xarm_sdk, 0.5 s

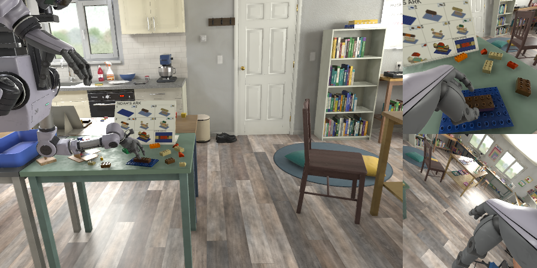R 278 -354 565, 0 0 -100, 100 0 0, 96, tips 15 -12 123, 26 105 124, 5 106 125, -16 106 122, -40 102 103. L 415 378 44, 44 -18 -88, -24 -97 8, 23, tips 13 -20 124, 23 -72 125, 5 -44 65, -12 -42 57, -28 -40 52. Base. Camera 505 -1207 668, 15 94 -31, 98 -17 -3
right.set_servo_cartesian([277.9, -353.8, 565.1, 180.0, 0.0, 90.0])
right.set_gripper_position(850)
right.move_thumb(15.0, -12.1, 123.1)
right.move_index(25.9, 105.4, 124.4)
right.move_middle(5.0, 106.3, 125.3)
right.move_ring(-16.1, 106.2, 121.7)
right.move_little(-39.7, 102.0, 103.2)
left.set_servo_cartesian([415.0, 377.9, 44.1, 174.7, -27.8, -11.5])
left.set_gripper_position(204)
left.move_thumb(12.9, -19.8, 123.7)
left.move_index(22.7, -71.6, 125.1)
left.move_middle(5.0, -44.1, 64.7)
left.move_ring(-11.7, -42.0, 57.2)
left.move_little(-27.6, -39.7, 51.6)
base.move(0.0, 0.0, 0.0)

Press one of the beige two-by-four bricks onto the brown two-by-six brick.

right.set_servo_cartesian([278.0, -353.7, 564.7, 180.0, 0.0, 90.0])
left.set_servo_cartesian([453.8, 403.9, 62.7, 174.3, -31.1, 6.8])
left.set_gripper_position(298)
left.move_thumb(15.2, -13.0, 124.8)
left.move_index(23.4, -79.8, 125.4)
left.move_middle(5.0, -43.6, 73.7)
left.move_ring(-11.4, -39.9, 65.9)
left.move_little(-27.1, -37.7, 59.3)
base.move(0.0, -0.1, 0.0)
